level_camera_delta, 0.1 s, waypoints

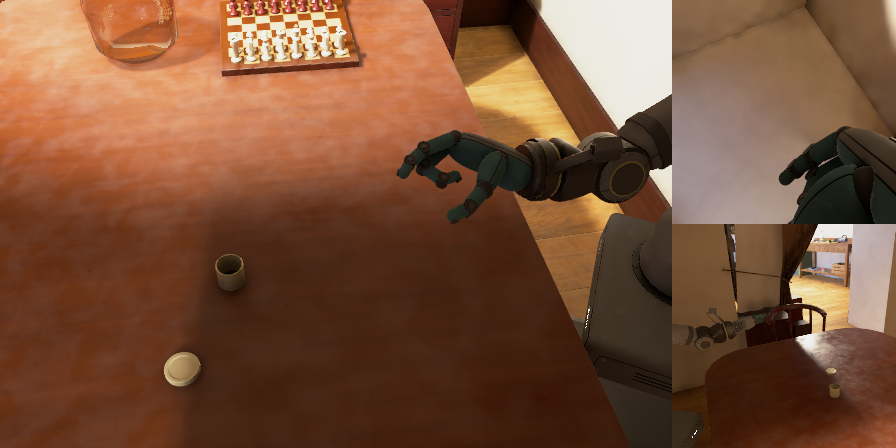R 96 438 451, -69 5 -72, -71 -25 66, 35, tips 13 6 105, 13 71 106, 5 36 61. Camera 752, 1 73 68, 100 -1 0

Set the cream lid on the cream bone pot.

R461539508503502490501t500495499i500507499m500500501
